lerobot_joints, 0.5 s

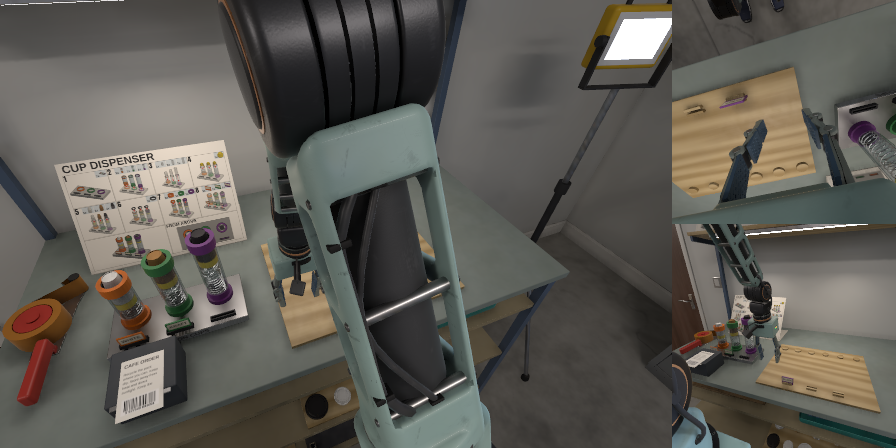R joints -21 19 -21 128 15 25 -11, 448 19 107, 17 0 -98, 0 100 0, 64. Torso joints 396. Base. Camera -1 105 692, 71 -27 -65, -36 -93 0
{"j1.pos": -21.4, "j2.pos": 19.3, "j3.pos": -20.6, "j4.pos": 127.6, "j5.pos": 15.1, "j6.pos": 25.0, "j7.pos": -10.9, "grip.pos": 46, "t1.pos": 396.4, "forward.pos": 0.0, "left.pos": 0.0, "turn_left.pos": 0.0}

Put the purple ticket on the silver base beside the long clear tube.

{"j1.pos": -5.8, "j2.pos": 20.0, "j3.pos": -17.8, "j4.pos": 130.3, "j5.pos": 20.4, "j6.pos": 22.1, "j7.pos": -28.9, "grip.pos": 46, "t1.pos": 396.2, "forward.pos": -0.1, "left.pos": 0.0, "turn_left.pos": 0.0}
